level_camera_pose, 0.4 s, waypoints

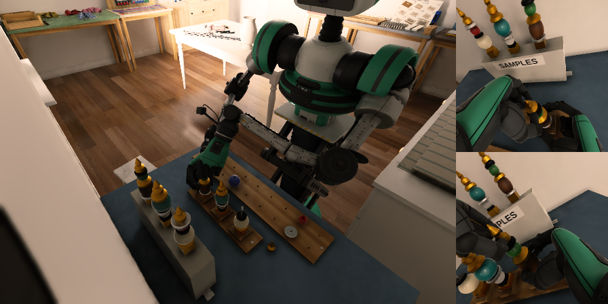R -84 635 553, 34 34 -88, -93 1 -36, 33, tips 15 20 124, 23 68 125, 6 69 125, -10 43 56, -22 42 51. L -79 569 548, -26 96 7, 34 2 94, 12, tips 17 -27 107, 17 -64 108, 7 -43 74, -10 -40 66, -21 -39 59. Base. Camera 702, 0 66 76, 100 -1 0
R479659388534534412407501464033t500500500i500500500m500500500r500500500l500500500 L480642387474596507534502594012t500500500i500500500m500500500r500500500l500500500 B500500500

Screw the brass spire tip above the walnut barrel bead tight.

R479659388534534412407501464019t502530491i499487496m499487495r501499500l501499501 L480642387482596520580503559000t501489494i502511494m500500497r500500497l501500497
